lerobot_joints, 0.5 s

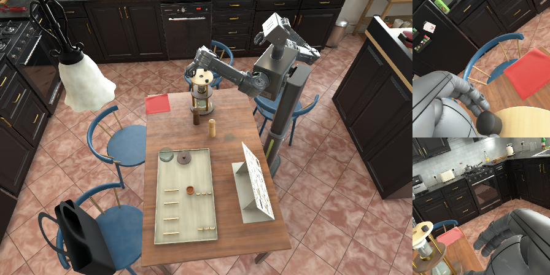R joints -49 43 68 130 120 -67 22, 301 -342 448, 8 86 -50, 100 -9 0, 27, tips 13 20 105, 18 59 106, 3 59 106, -11 60 102, -23 61 92. L joints 114 16 -130 91 80 -76 123, 578 126 348, -1 0 -100, -66 -75 1, 30, tips 13 -18 104, 20 -60 105, 5 -61 105, -8 -34 54, -18 -33 48. Torso joints 861. Base. Camera -268 1220 1516, 32 -49 -81, -84 -55 0
{"right_j1.pos": -49.5, "right_j2.pos": 43.1, "right_j3.pos": 67.6, "right_j4.pos": 130.0, "right_j5.pos": 120.4, "right_j6.pos": -66.8, "right_j7.pos": 21.9, "right_grip.pos": 34, "right_thumb_x.pos": 12.6, "right_thumb_y.pos": 19.5, "right_thumb_z.pos": 104.6, "right_index_x.pos": 17.7, "right_index_y.pos": 59.1, "right_index_z.pos": 105.7, "right_middle_x.pos": 3.0, "right_middle_y.pos": 59.3, "right_middle_z.pos": 105.8, "right_ring_x.pos": -10.6, "right_ring_y.pos": 59.8, "right_ring_z.pos": 102.5, "right_little_x.pos": -23.1, "right_little_y.pos": 60.9, "right_little_z.pos": 92.2, "left_j1.pos": 113.7, "left_j2.pos": 15.7, "left_j3.pos": -130.1, "left_j4.pos": 91.4, "left_j5.pos": 80.4, "left_j6.pos": -75.8, "left_j7.pos": 123.3, "left_grip.pos": 37, "left_thumb_x.pos": 12.7, "left_thumb_y.pos": -17.9, "left_thumb_z.pos": 104.1, "left_index_x.pos": 19.6, "left_index_y.pos": -60.4, "left_index_z.pos": 105.0, "left_middle_x.pos": 5.4, "left_middle_y.pos": -60.8, "left_middle_z.pos": 105.4, "left_ring_x.pos": -8.3, "left_ring_y.pos": -33.8, "left_ring_z.pos": 54.3, "left_little_x.pos": -18.0, "left_little_y.pos": -32.9, "left_little_z.pos": 48.5, "t1.pos": 861.4, "forward.pos": 0.0, "left.pos": 0.0, "turn_left.pos": 0.0}

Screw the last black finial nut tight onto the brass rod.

{"right_j1.pos": -49.4, "right_j2.pos": 43.1, "right_j3.pos": 67.6, "right_j4.pos": 129.9, "right_j5.pos": 120.5, "right_j6.pos": -66.8, "right_j7.pos": 21.9, "right_grip.pos": 34, "right_thumb_x.pos": 12.5, "right_thumb_y.pos": 19.5, "right_thumb_z.pos": 104.6, "right_index_x.pos": 17.7, "right_index_y.pos": 59.1, "right_index_z.pos": 105.7, "right_middle_x.pos": 3.0, "right_middle_y.pos": 59.3, "right_middle_z.pos": 105.8, "right_ring_x.pos": -10.6, "right_ring_y.pos": 59.0, "right_ring_z.pos": 102.4, "right_little_x.pos": -23.1, "right_little_y.pos": 60.9, "right_little_z.pos": 92.2, "left_j1.pos": 113.6, "left_j2.pos": 15.5, "left_j3.pos": -130.0, "left_j4.pos": 91.3, "left_j5.pos": 80.4, "left_j6.pos": -75.9, "left_j7.pos": 123.3, "left_grip.pos": 36, "left_thumb_x.pos": 12.7, "left_thumb_y.pos": -20.1, "left_thumb_z.pos": 104.1, "left_index_x.pos": 19.6, "left_index_y.pos": -58.4, "left_index_z.pos": 105.0, "left_middle_x.pos": 5.4, "left_middle_y.pos": -58.4, "left_middle_z.pos": 105.4, "left_ring_x.pos": -8.3, "left_ring_y.pos": -33.9, "left_ring_z.pos": 54.6, "left_little_x.pos": -17.8, "left_little_y.pos": -33.0, "left_little_z.pos": 48.8, "t1.pos": 861.4, "forward.pos": -0.1, "left.pos": 0.1, "turn_left.pos": 0.0}
